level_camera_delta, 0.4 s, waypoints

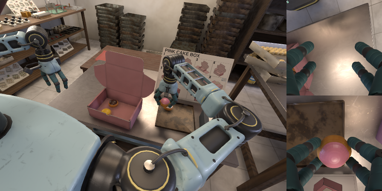R 147 476 506, 3 100 3, -96 2 26, 38, tips 19 -27 131, 19 27 131, -19 27 131, -19 -27 131. L -380 427 531, 0 100 0, -83 0 56, 62, tips 18 39 131, 19 -39 131, -19 -39 131, -19 39 131. Base. Camera 1447, 5 66 75, 100 -8 0

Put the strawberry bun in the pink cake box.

R382496505500505500498t500501500i500499500m500498500r500501500 L500500500500500500501t500500499i500499499m500500500r500500500 B500500500
